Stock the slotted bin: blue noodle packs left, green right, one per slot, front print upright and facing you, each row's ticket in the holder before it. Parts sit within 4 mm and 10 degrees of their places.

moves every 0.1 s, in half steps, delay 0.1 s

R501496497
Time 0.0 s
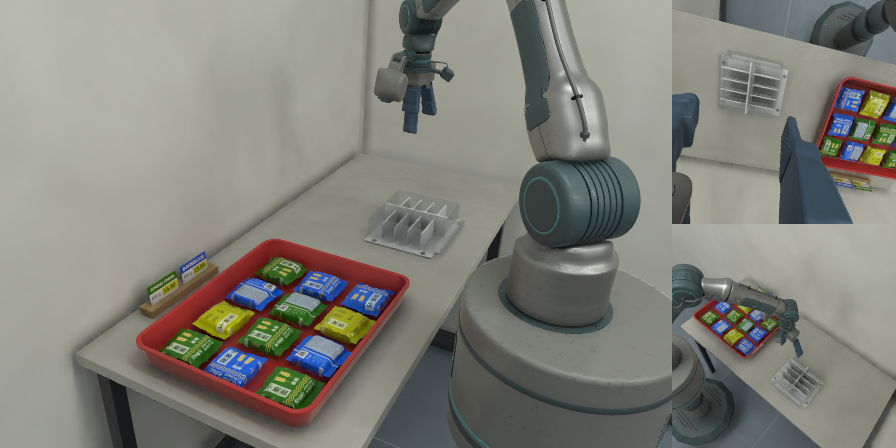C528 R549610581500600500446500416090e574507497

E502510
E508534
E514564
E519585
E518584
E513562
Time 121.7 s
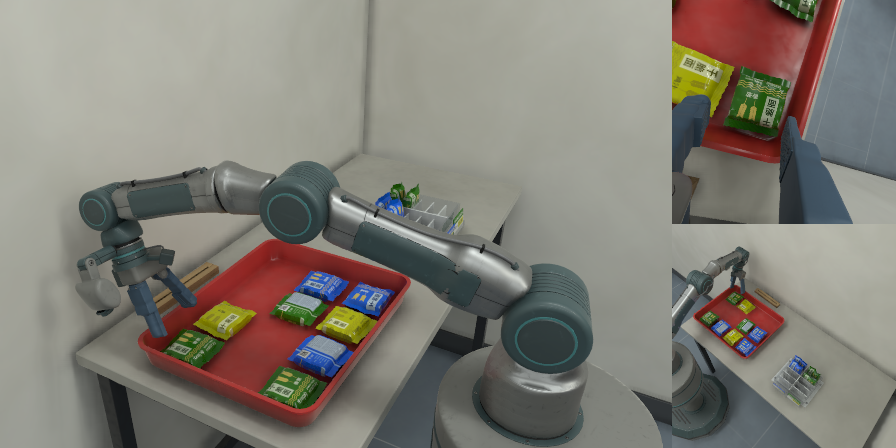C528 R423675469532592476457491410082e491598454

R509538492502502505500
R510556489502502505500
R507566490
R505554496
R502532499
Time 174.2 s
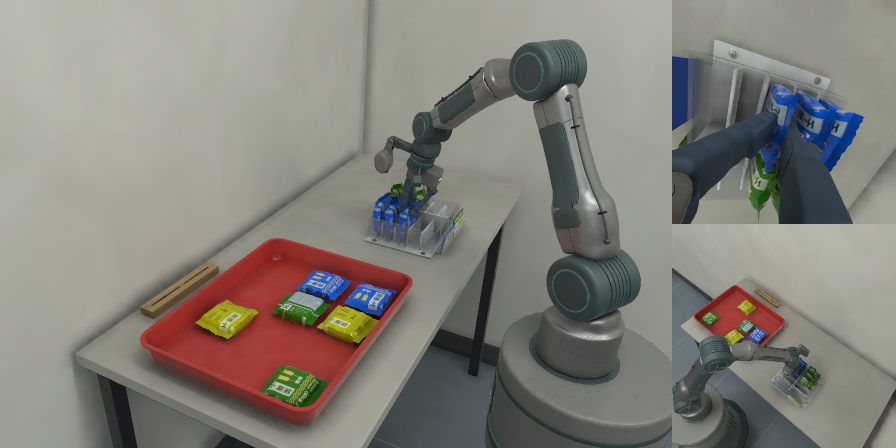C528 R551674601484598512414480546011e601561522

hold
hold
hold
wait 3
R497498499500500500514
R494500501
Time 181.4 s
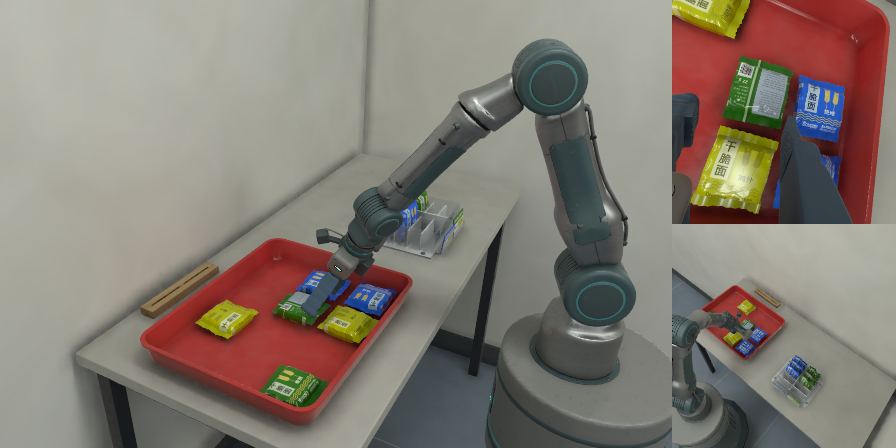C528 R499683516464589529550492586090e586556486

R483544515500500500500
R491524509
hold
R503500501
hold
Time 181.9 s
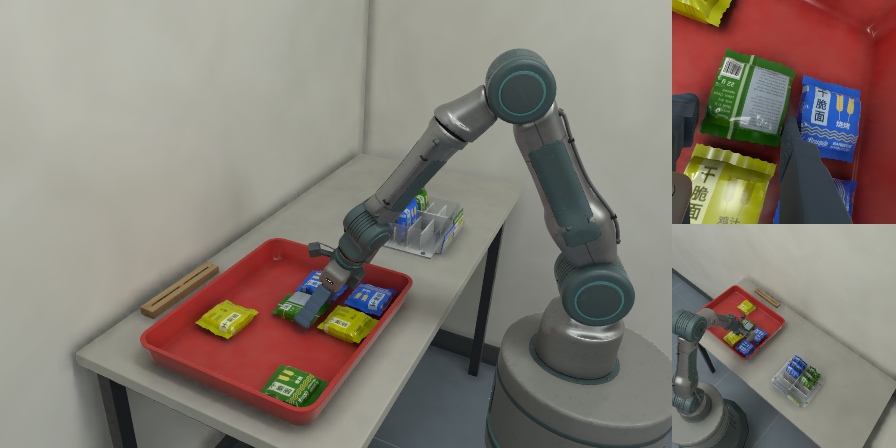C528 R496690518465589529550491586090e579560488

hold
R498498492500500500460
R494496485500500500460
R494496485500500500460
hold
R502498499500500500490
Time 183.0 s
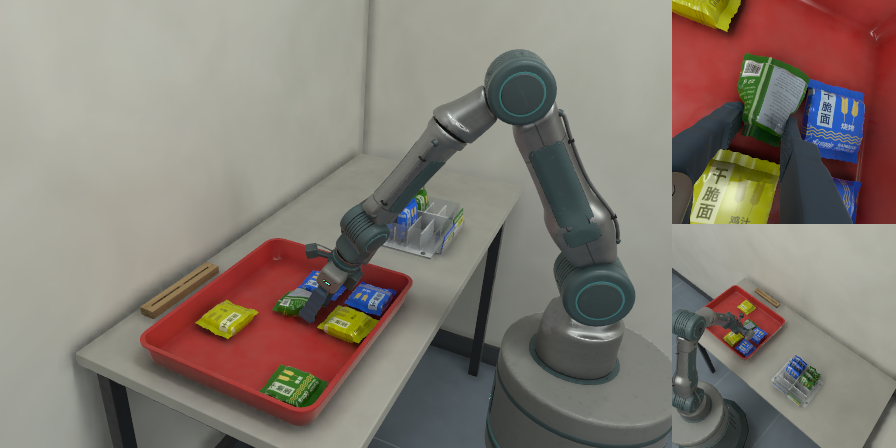C528 R495689516464589530550491586046e580559486

R517434511501504511500
R534408527499514516500
R562404548493530517500
R584420564487546513500
R599436572476564512500
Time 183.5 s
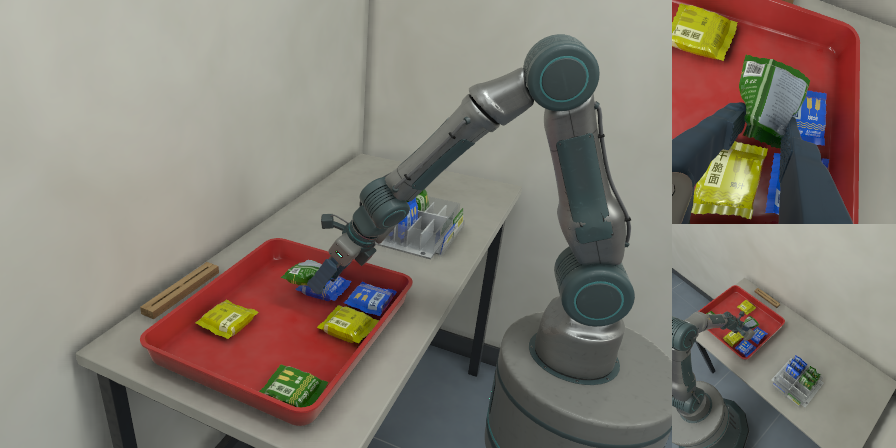C528 R504670523459585533562500578046e602551485

R605444573468576512500
R606448570463584513500
R603448566459586516500
R597448562455584520500
R591448562453584525500
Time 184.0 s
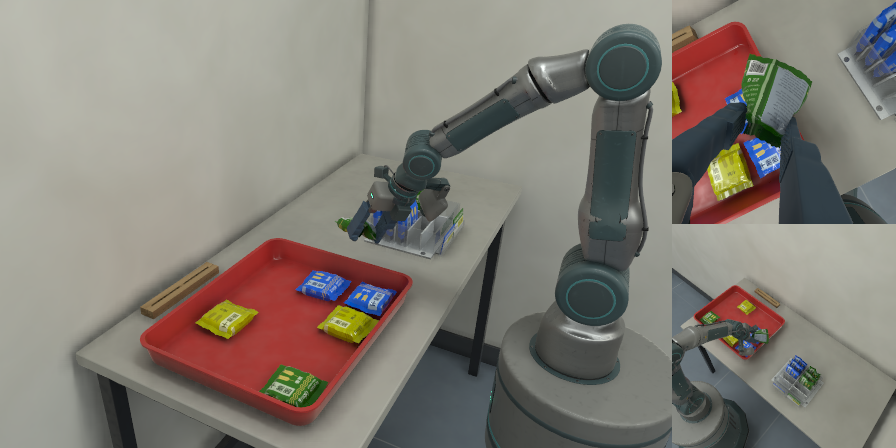C528 R530656541469590529595527517046e622548481

R586454562452582528500
R583458562452580530500
R579468563453578531500
R576478566454576533500
R573490567452574536500
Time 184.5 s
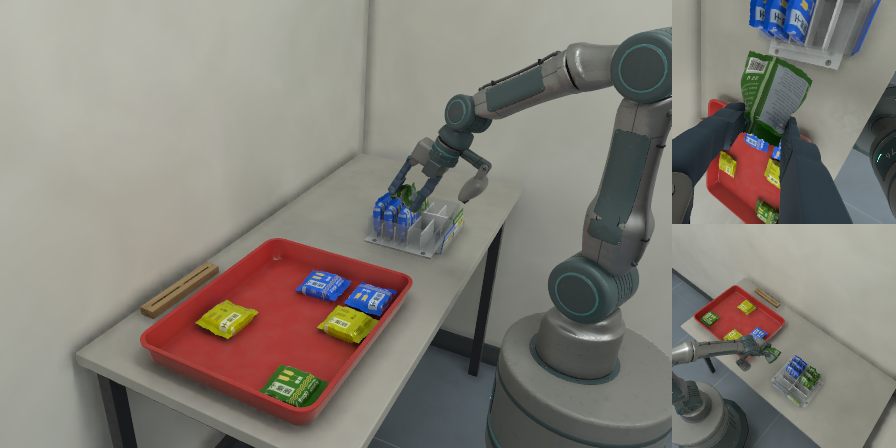C528 R552646556459590514569541440046e627548477

R570498569452572539500
R567502569453568541500
R564500573457566544500
R565498577463564547500
R570498580467562547500
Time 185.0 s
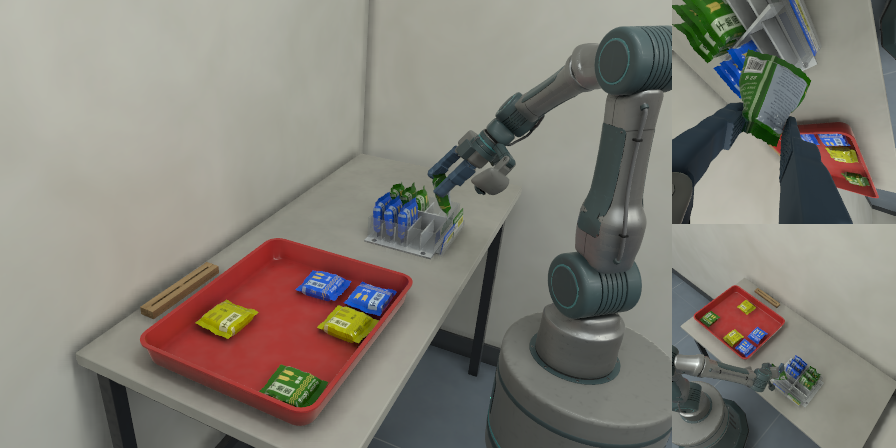C528 R569645575434574512505520402046e625548489

R579502588474556543500
R581504596481550537500
R568512591488536525500
R546520577496520512500
R516518548499506503500
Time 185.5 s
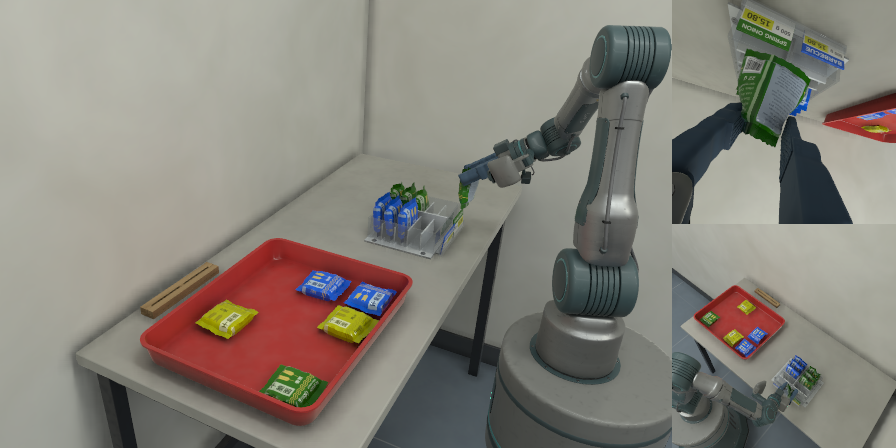C528 R588647598422554530462495408046e630552509

R497512520500500500500
R491504500
R496500497
hold
hold
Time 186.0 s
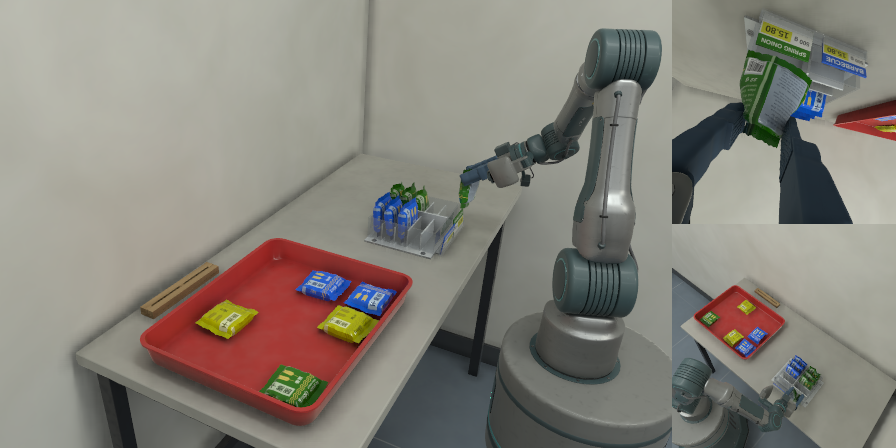C528 R588650603422554531461495408046e630554512

hold
hold
R499496494
hold
hold
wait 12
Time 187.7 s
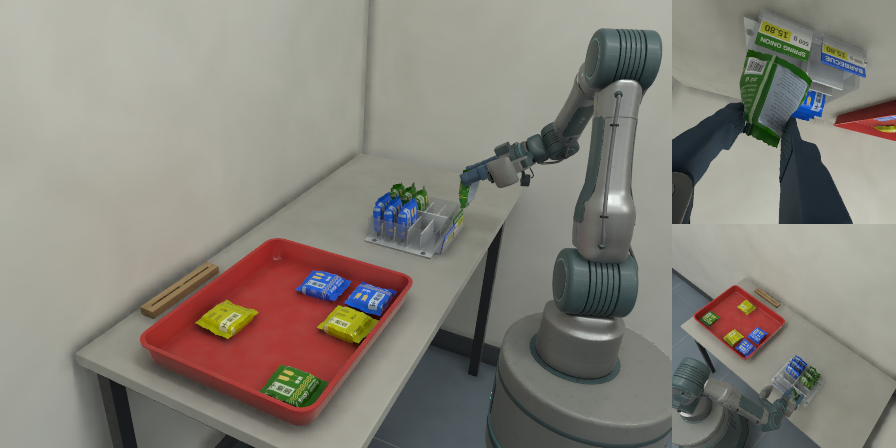C528 R588650603422554531461495408046e630553512

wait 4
R485502506508496502500
R469510514515494503500
R455522522525492505500
R455530522529492507500
R467544515516494505500
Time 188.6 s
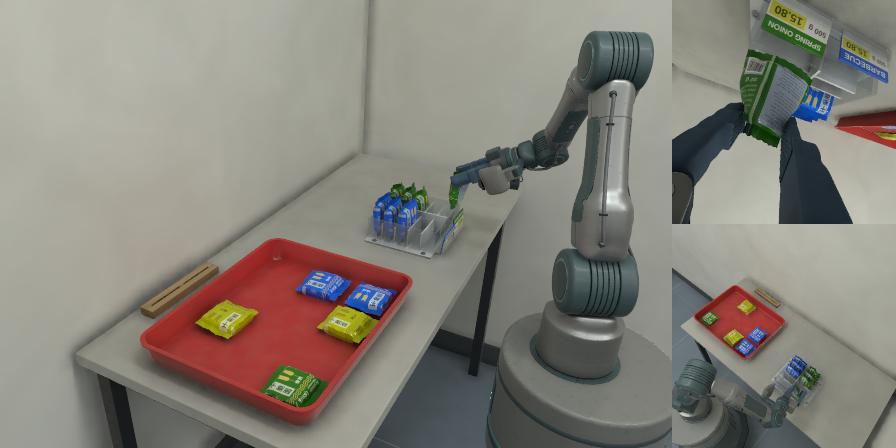C528 R580655607418547534466508406046e629556520

R483556506501498504500
R494560499490500502500
R499556496488500500500
R501538496490500500500
R501522496
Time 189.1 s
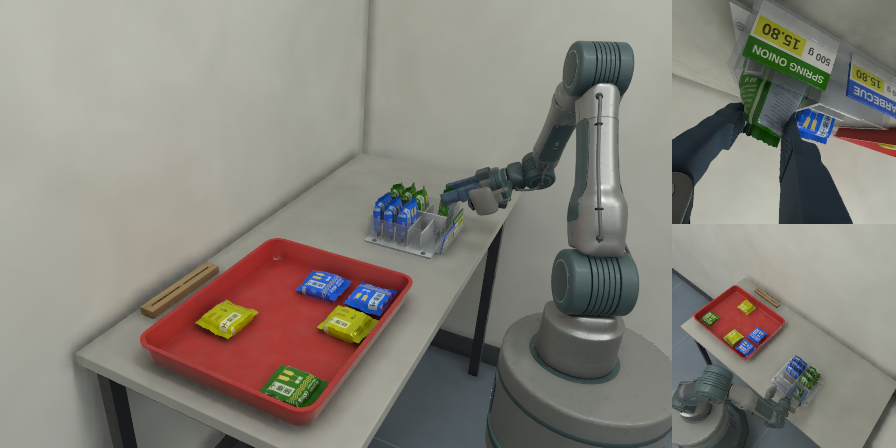C528 R578669608417547530467502406046e629563532

hold
hold
R501498497
hold
hold
hold
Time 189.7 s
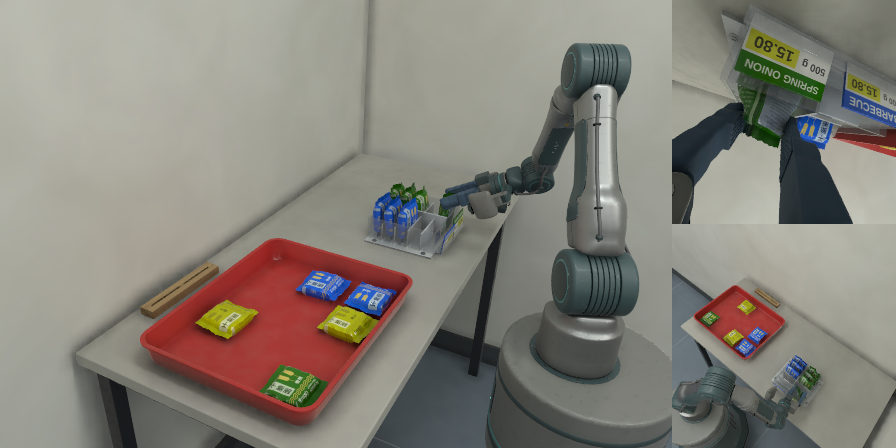C528 R578670608417547530467502406046e629563533

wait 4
R497498491500500500513
R494500483
R497504484
R499506492
hold
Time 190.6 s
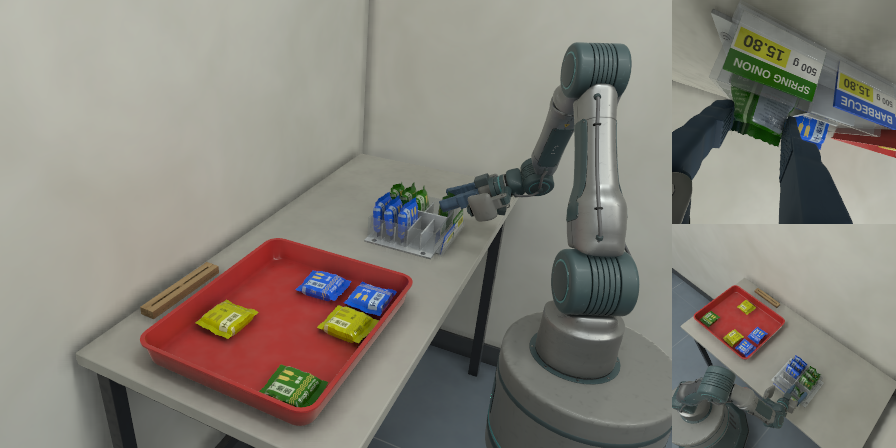C528 R577671606417547530467502406059e628563533

hold
hold
hold
R499500492499500498512
R498502486
hold
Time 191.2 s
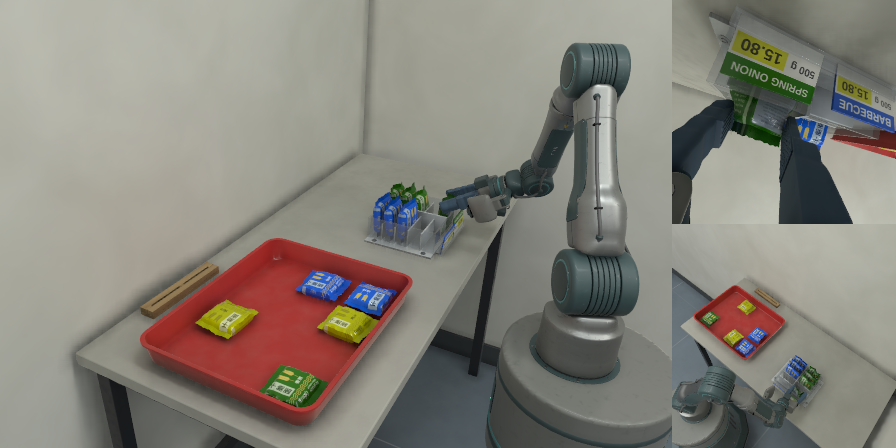C528 R577672605417548530467502406061e628563532

hold
hold
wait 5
R499496496500498500511
hold
hold
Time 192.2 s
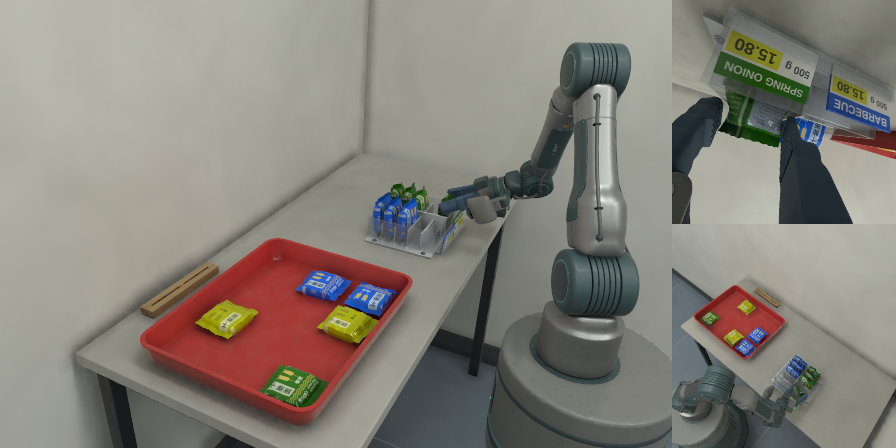C528 R576672605417548529467502405071e628563532

R501498497
hold
hold
R503494497
R509488489
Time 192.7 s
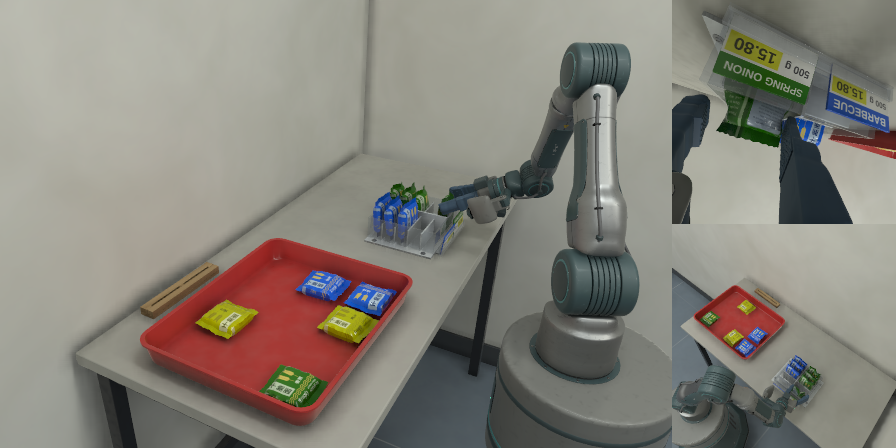C528 R577672605417548529467502405082e628563532

R520480483
R533470479
R542464482503498497500
R535466486511490482500
R525474492519480465500
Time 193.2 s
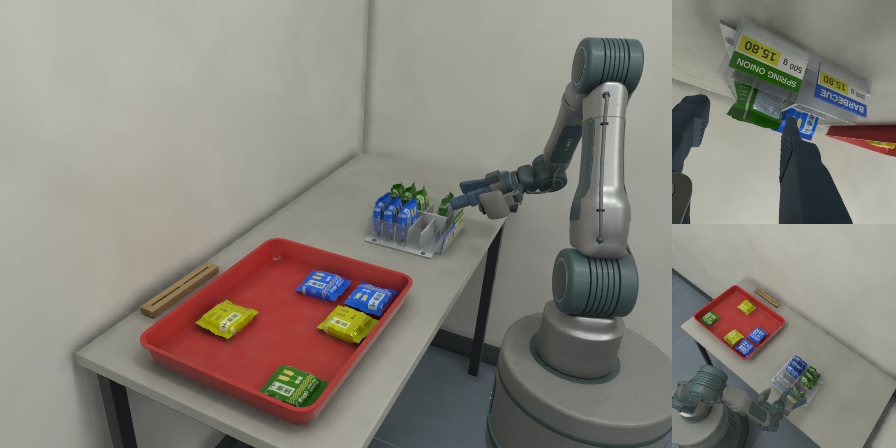C528 R585665601420553528472509404082e631558524

R516484497526470451500
R514492501529462443500
R514492504528456441500
R513492506523454441500
R513492507519450443500
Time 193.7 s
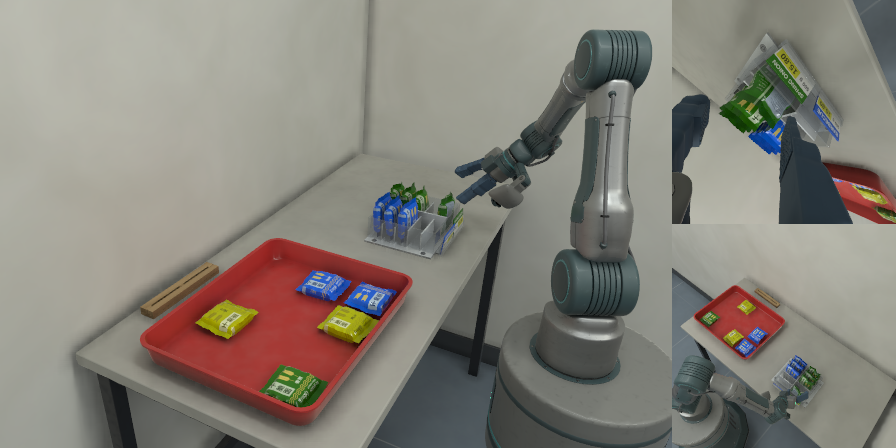C528 R588663602446582519519534408082e626554514

R509490510516446444500
R509488513512444446500
R508486514507442448500
R508486513501440450500
R504486517496442452500
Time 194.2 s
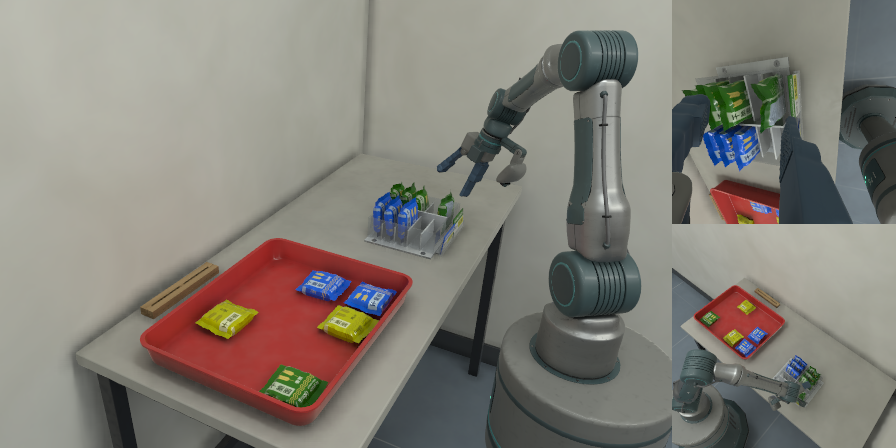C528 R590661605478597507570520431082e619555517

R494484522494450459500
R486486524494460469500
R488496515497478485500
R494504506
R499504498500500500500
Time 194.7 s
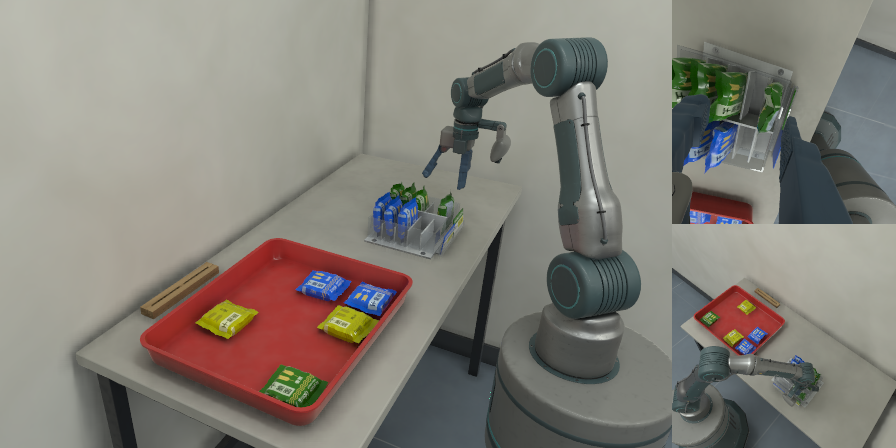C528 R588659610500600500589500454082e612560525

hold
hold
hold
R500516496508502503466
R499538494513502504500
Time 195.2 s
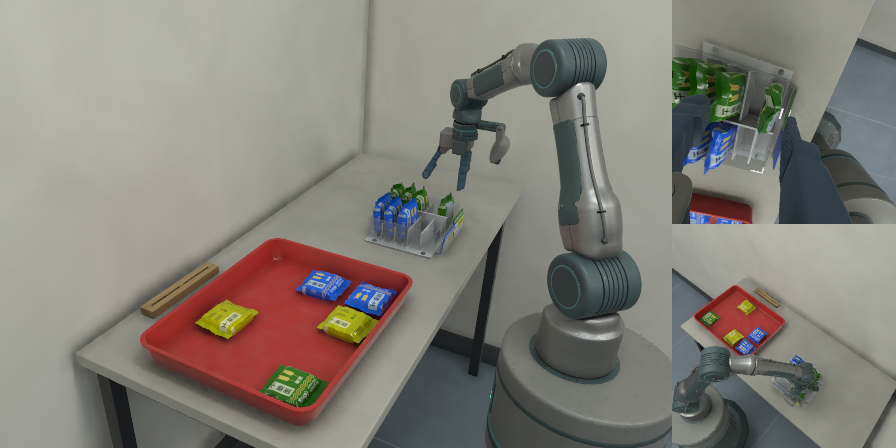C528 R587662610499600503588502453079e612560525

R499558494506500503500
R500564496496500500500
R499552498492500497500
R500528496495500498500
R500508496497500499500
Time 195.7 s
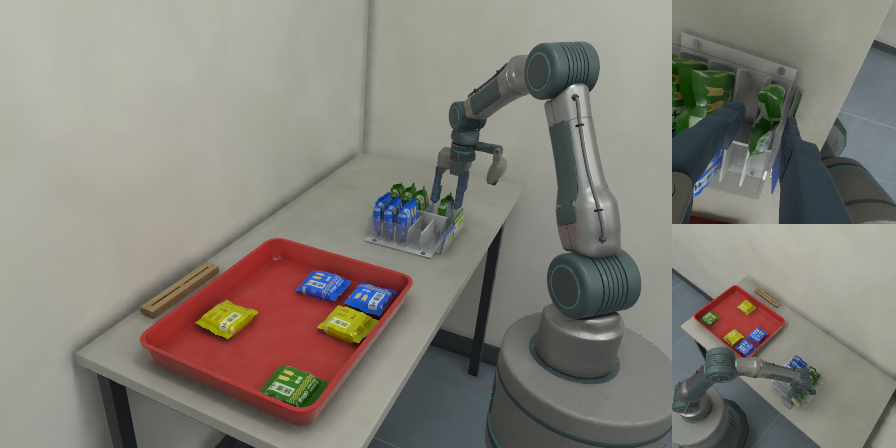C528 R587675609499600500588501453048e611563530

hold
hold
hold
R496496500500500500462
R490498503
R488498504
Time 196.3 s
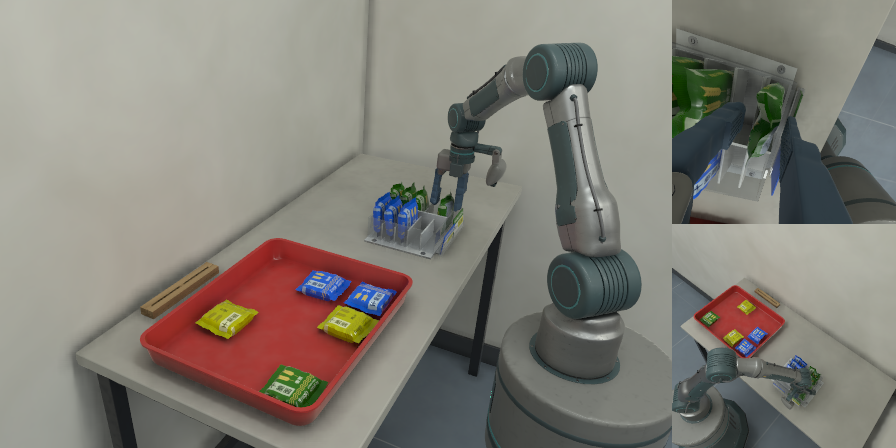C528 R587675610499600500588500453048e610564531

R488498504
hold
R497496499
R501492497
R501488497
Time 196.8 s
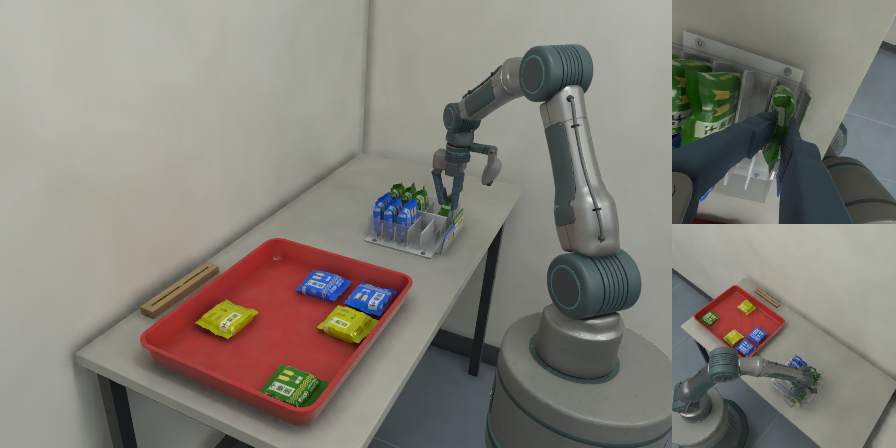C528 R585675611500600500588500453011e609564531

R501478497503500501500
R501462497508500503500
R499426498514500504500
R499396498519504506500
R495402496516528509500
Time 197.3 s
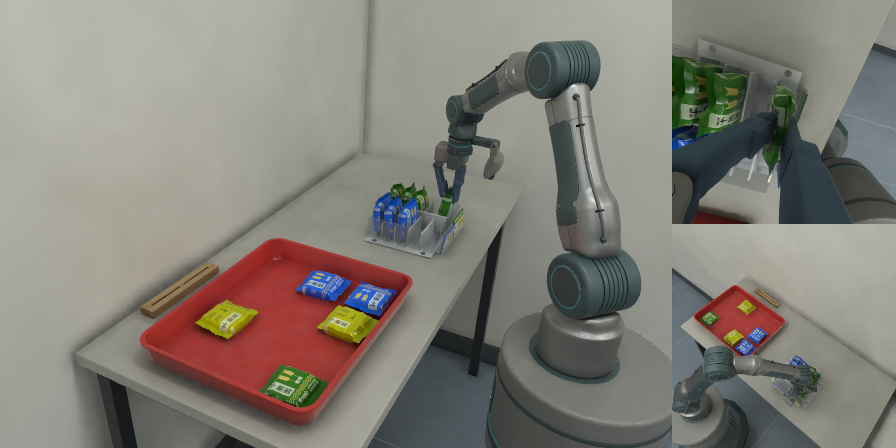C528 R585664611498600507588505453011e612558522

R493432495508554511500
R489464498499578513500
R487480497493590513500
R488488495492596515500
R489488495491596513500
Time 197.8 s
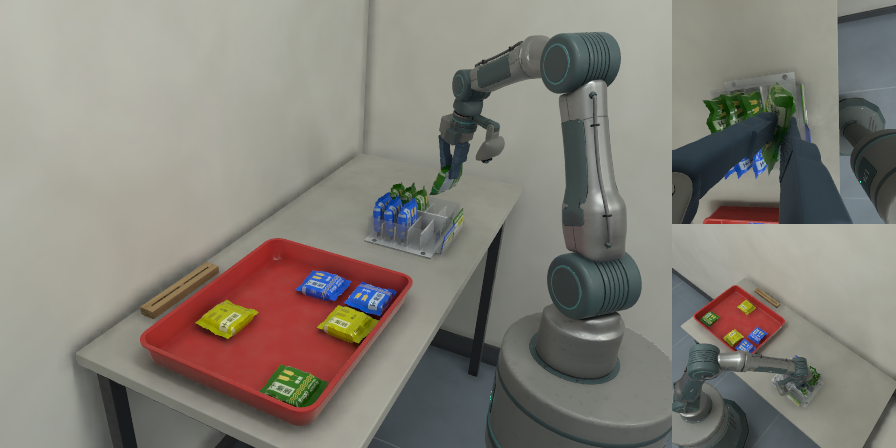C528 R582651610494599512546514412011e613556517

R488488497490596513500
R488488499491596514500
R486488503491596514500
R486488504490596513500
R485490507489596512500
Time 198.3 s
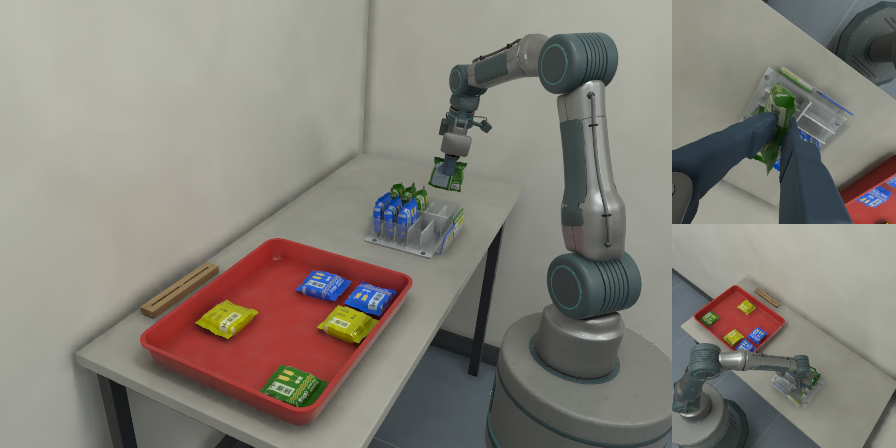C528 R579648611491599511461506408011e613557518

R487490509490596512500
R487492510488596511500
R488492510489596512500
R490496512488596511500
R491498511487596510500
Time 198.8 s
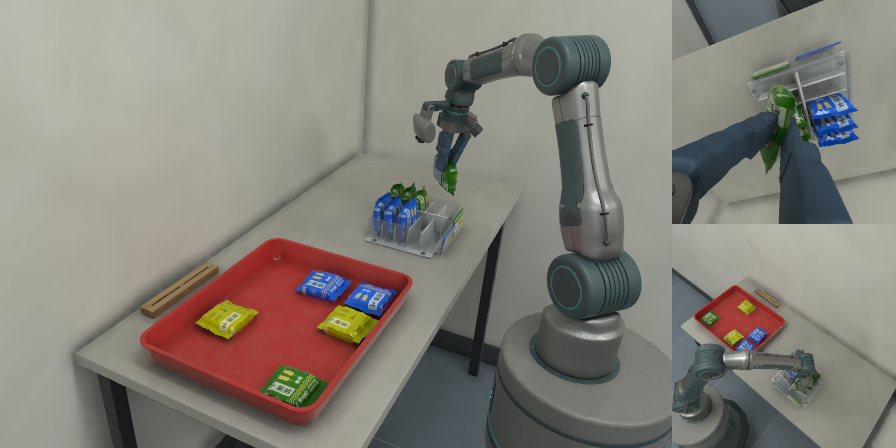C528 R575647614489599509405492470011e611559522

R493500513488592510500
R492498512490586508500
R493498509491566505500
R494500508495544504500
R497500503497520503500
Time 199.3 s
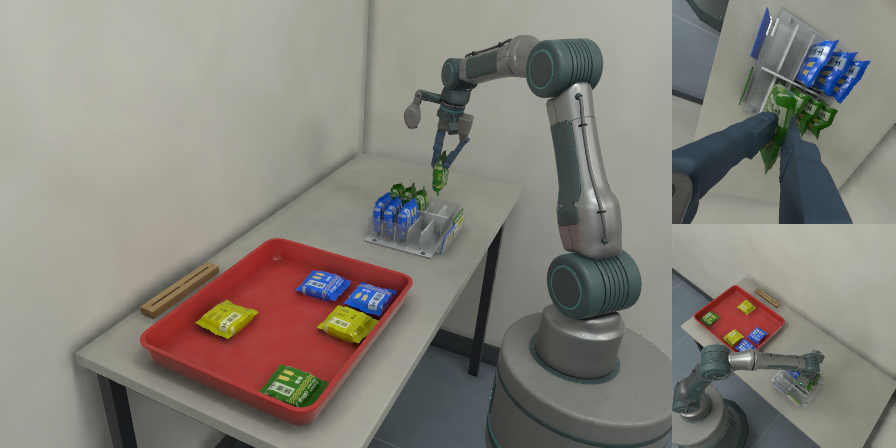C528 R573648618488599507411486543011e610561526

hold
R501496497500500500500
hold
hold
hold
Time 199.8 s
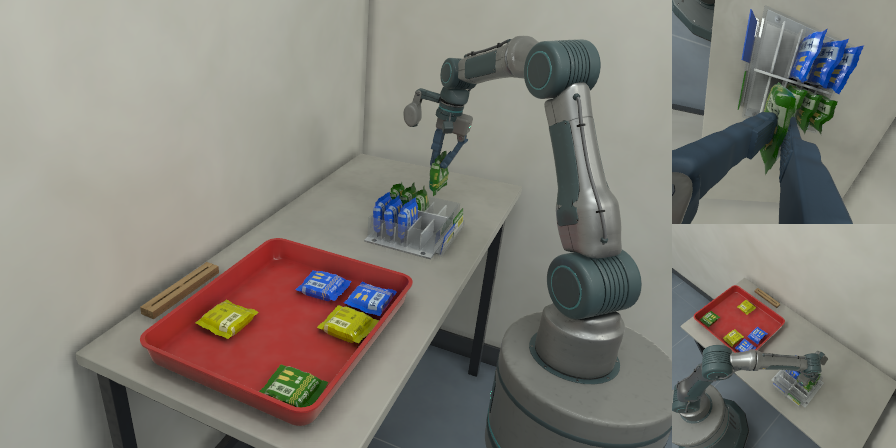C528 R573648618487599506412486546011e610561526

hold
hold
hold
hold
R501496497500502500500
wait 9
R500512496510500511500
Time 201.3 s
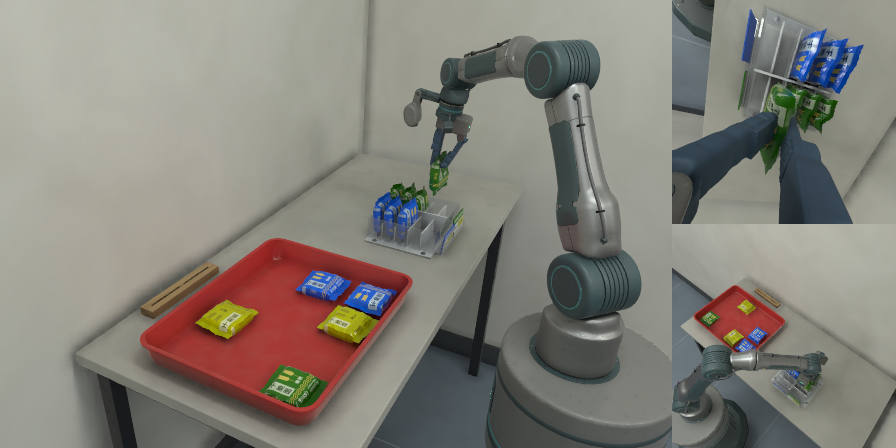C528 R573648618487599506413486547011e610561526

R500530496517500520500
R503546494517502520500
R503558496512502514500
R501568497
R503568496502500504500
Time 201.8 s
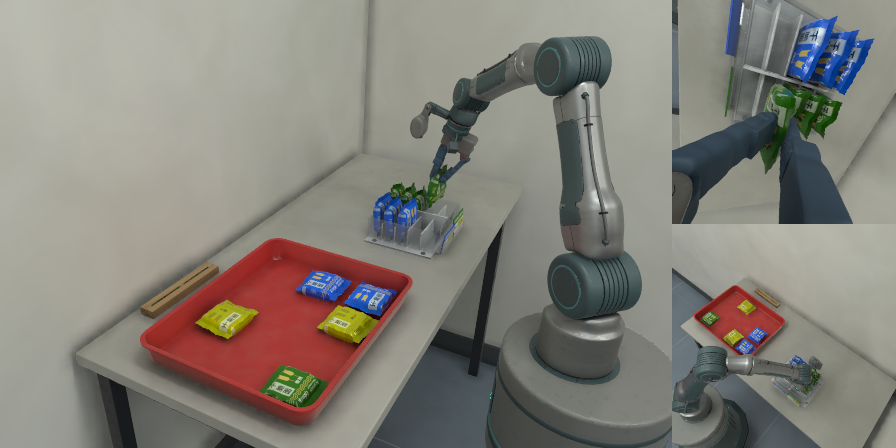C528 R573661618475595517416470545011e613559524

R503564496
R503556496
R503540496
R501522497
R497506499497500495500
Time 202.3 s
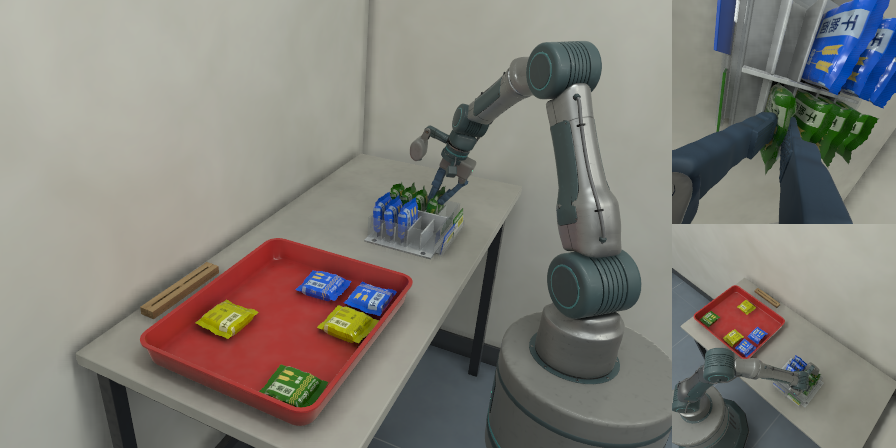C528 R573674618474595517416469545011e612562529

R495500498494500489500
R492498502495500487500
R494500501495500487500
R496498500495500491500
hold
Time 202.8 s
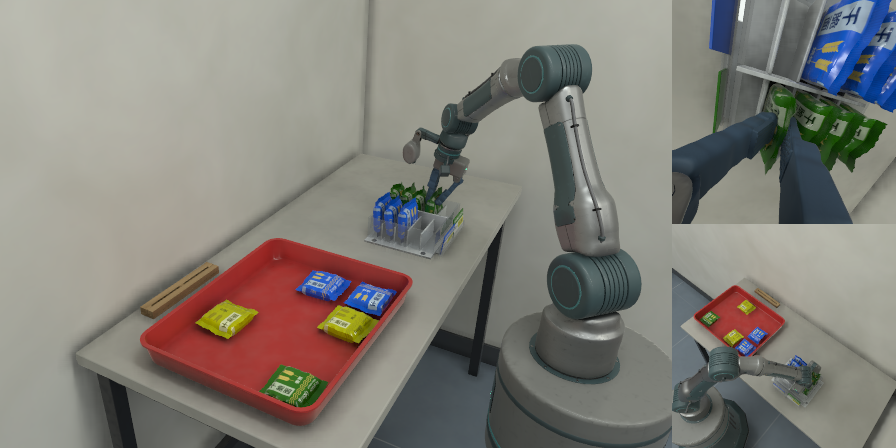C528 R571675619483598512414479546011e608565532

hold
hold
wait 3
R497498499500500500514
R494498501
R494498501
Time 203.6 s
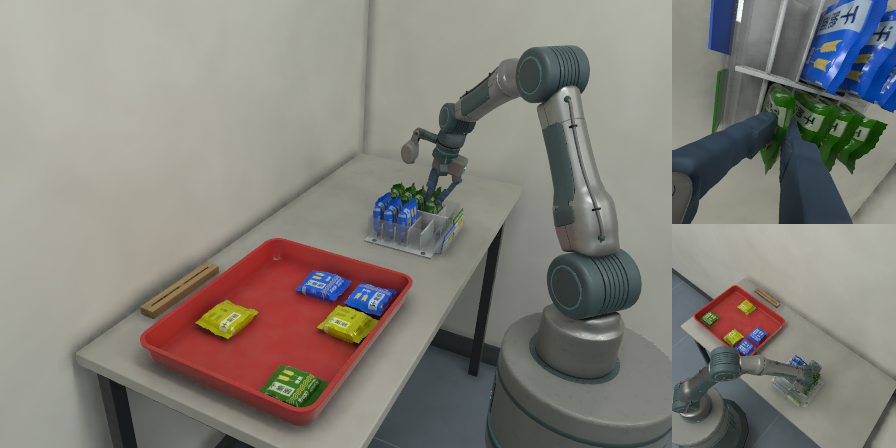C528 R571675619484598512414480546025e608565532

hold
hold
hold
hold
hold
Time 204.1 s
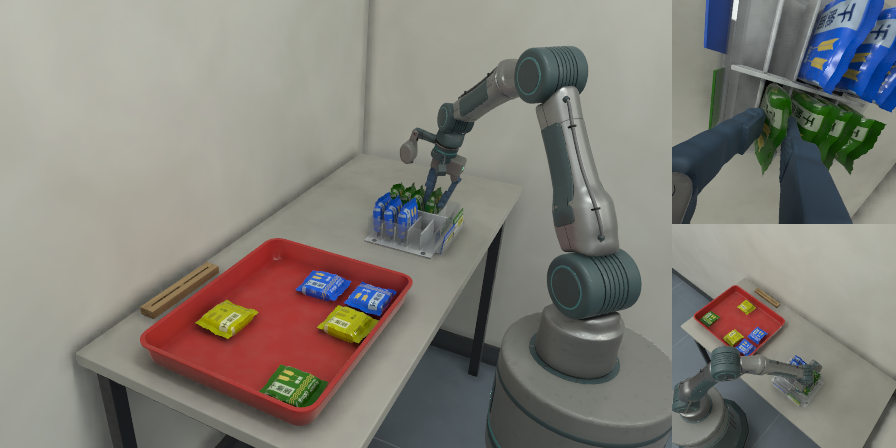C528 R570675619484598512414480546025e608565533

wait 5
R501498497500500500540
R501498497502500499540
R501496497502500499540
R501496497500500500540
R501498497500500500531
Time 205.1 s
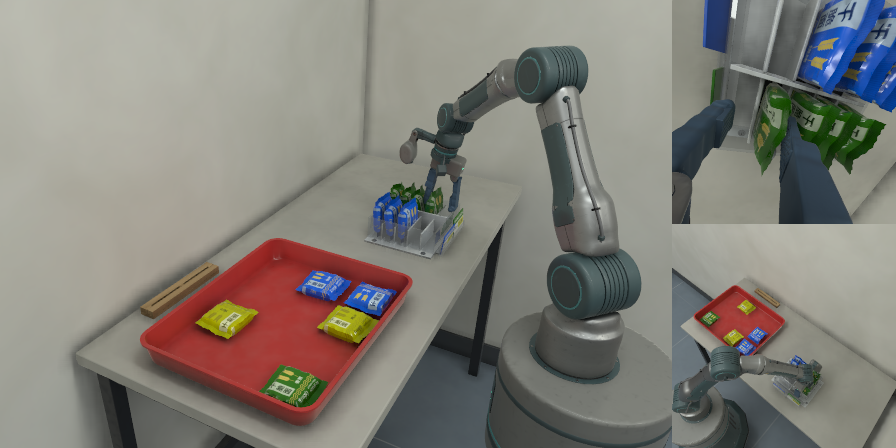C528 R570675620483598513414479546062e607565532

hold
R510498493
hold
hold
hold
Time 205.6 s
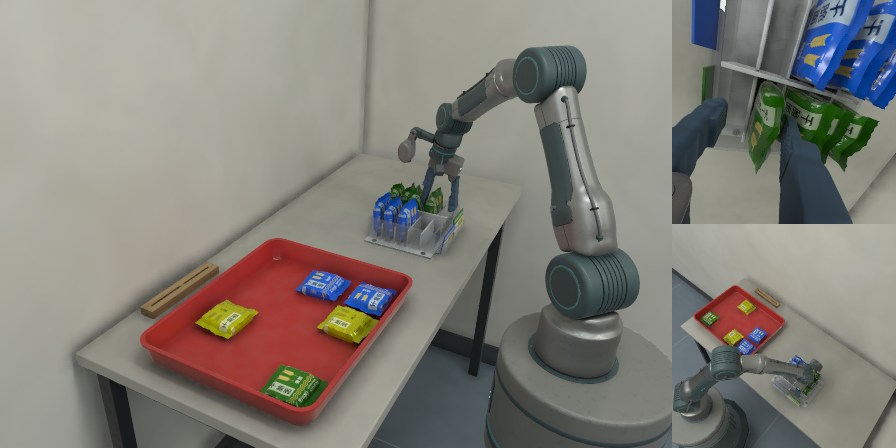C528 R569674620482597514414478546066e608565532

hold
hold
hold
hold
hold
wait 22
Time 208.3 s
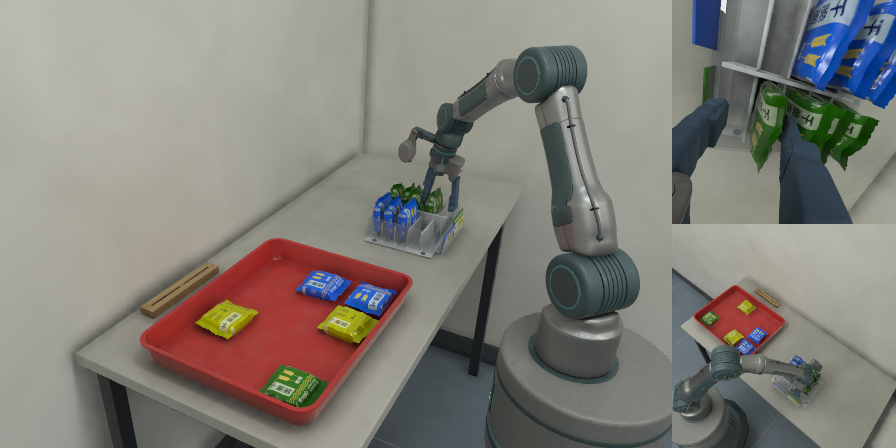C528 R569674620482597514414477546066e608565532

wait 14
R513492491
R513478491
R513456491
R512430489
R488428482497496495500
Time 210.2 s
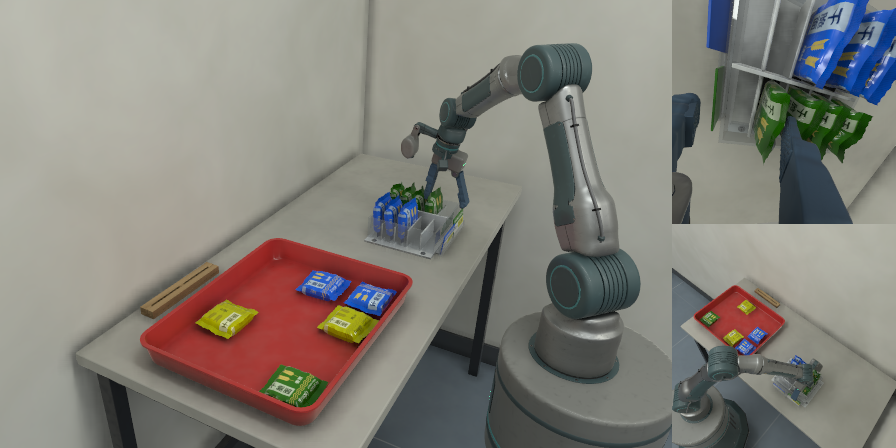C528 R571667619483598514414478546090e609563529

R462440468496494493500
R433458443493486488500
R414476421491474482500
R402490407486460476500
R404494403483450475500
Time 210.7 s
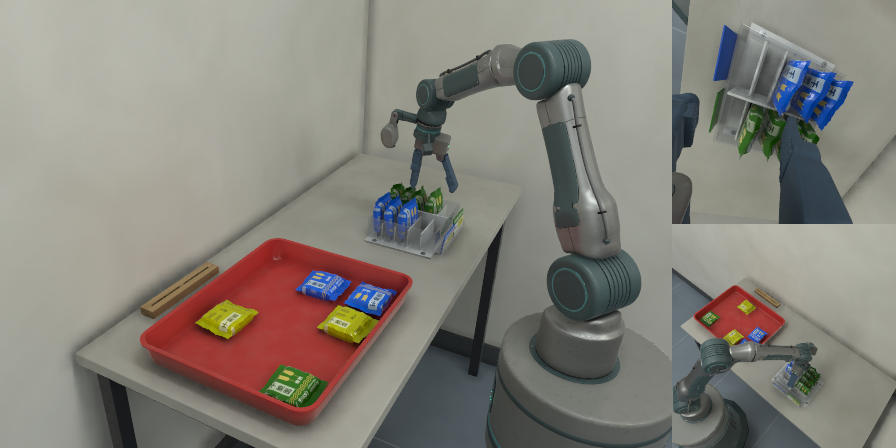C528 R553658604494600505405493531090e601561523

R405498400479446475500
R406498400476444477500
R405498399473442479500
R406500398472442483500
R406506398467444483500
